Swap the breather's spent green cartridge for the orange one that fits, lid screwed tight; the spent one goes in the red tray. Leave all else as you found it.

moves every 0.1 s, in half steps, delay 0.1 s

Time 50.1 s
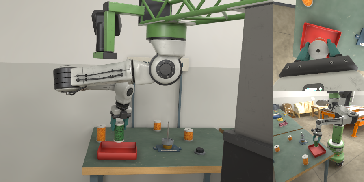C508 R478600564486594530589500545056e435526485

R498506498
hold
R502498500
hold
hold
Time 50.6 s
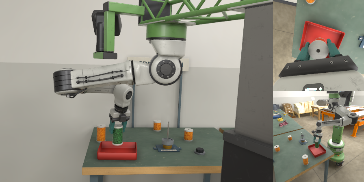C508 R477603564485594529588500547056e435529484

R502498500
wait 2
R502522500
R502546500
R500556500
R498550500
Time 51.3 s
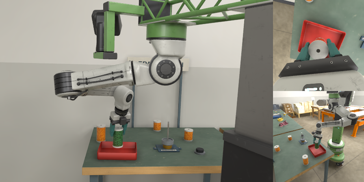C508 R477608564485594529588500547056e435532485

R500538498
R500522498500500500522
R502508500
hold
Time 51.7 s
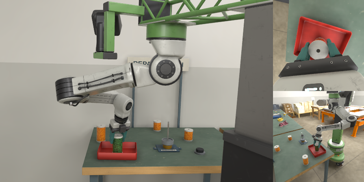C508 R477616564485594529588500547056e437537485

R500500500
hold
hold
hold
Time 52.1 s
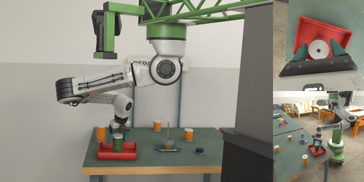C508 R477616564485594529588500547078e437537485

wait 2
R502470500
R500440502
R490416516
R478410536
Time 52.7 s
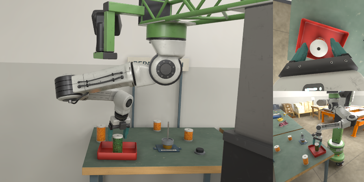C508 R477610564485594529588500547078e436533485

R464424562502500502500
R451448582502498502500
R443474594
R439490598
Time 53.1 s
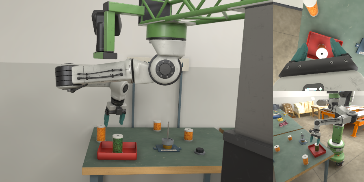C508 R470595576484594530588500548078e435524491

R439498600502500502500
R441504600504500502500
R443514596504498502500
R447528586
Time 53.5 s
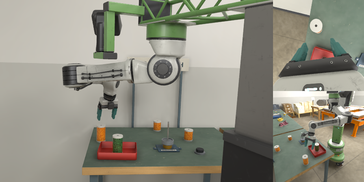C508 R457593598483594530588500548078e439525503

R466542558e524522542
R482546528
R494532508
hold
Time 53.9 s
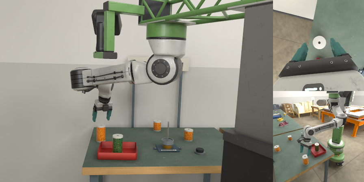C508 R449601610483594531587500549078e444529513

hold
R500500498502500500500
hold
hold
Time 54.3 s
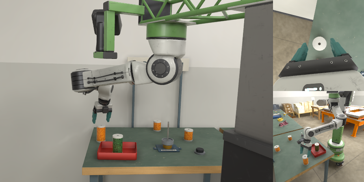C508 R448603611483593532587500549078e444530513

R500518506
R498538512
R498546510
R498544506
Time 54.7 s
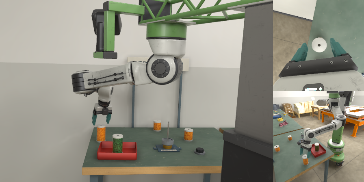C508 R448607612483593532587500549078e445533514

R500542502
R500536500500500500460
R500522498500500500460
R500510500500500500460
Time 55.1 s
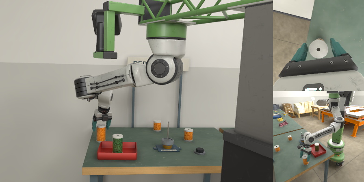C508 R448616613483593532587500549078e447538515

R500504500
R500500500500500500460
R500498500500500500460
R500498500500500500490
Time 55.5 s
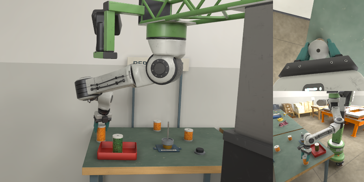C508 R448617613483593531587500549057e448539515

R500498500500500502490
R500498500500500502490
R500498500500500500500
hold
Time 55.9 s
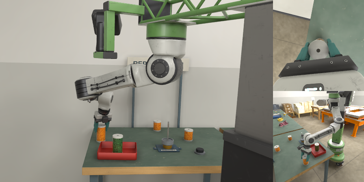C508 R448617613482593531587500549056e448539515

hold
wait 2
R500498498
hold
hold
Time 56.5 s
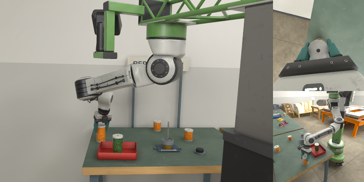C508 R448617612483593531587500549056e448539515

hold
R500482500
R500466500
R500452498e488468496
R506442498500502500500
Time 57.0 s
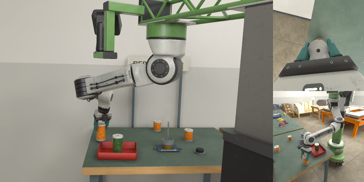C508 R448614612482593531587500549056e447537515

R528428494500510500500
R556422486498516500500
R586432479498520500500
R608446475498522498500e494464502
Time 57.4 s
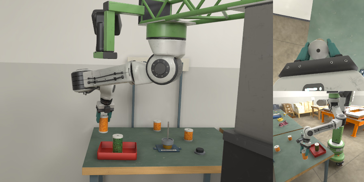C508 R454600611484593532590500543056e444529513

R618452473498522498500
R620452471498522498500
R622452471498522500500
R622452471498522500500
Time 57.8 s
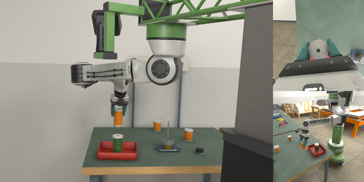C508 R477589605490594533596500528056e443523514

R622454471498522498500
R618454471500522498500e524474540
R620454471500522500500e528470546
R620452471500522500500e534468552
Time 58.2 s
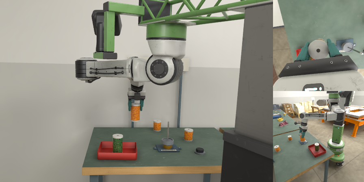C508 R503579599496594534599500512056e447517522

R620454471502522500500e540472556
R618460471502522500500e548478558
R620472471502522498500e558484562
R616494471500520498500
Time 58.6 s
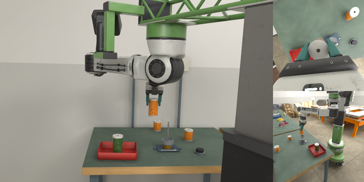C508 R529570593501594535600500496056e455511533

R584518479502518500500
R548534488502514500500
R520528496500508500500
hold
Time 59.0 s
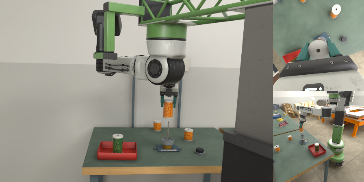C508 R547573589506593536599500483056e465513543

hold
R498498498
R498500498
R498508500
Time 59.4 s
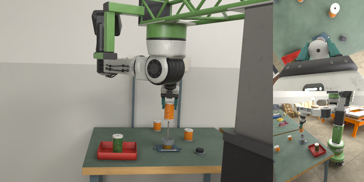C508 R548574589506593535598500482056e466514543

R500516500
R500522500
R500524500
R500542500
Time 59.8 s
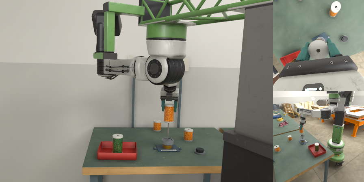C508 R548578589506593535598500482056e466516543

R500560498
R500574498
R500576498
R500574500e504540496
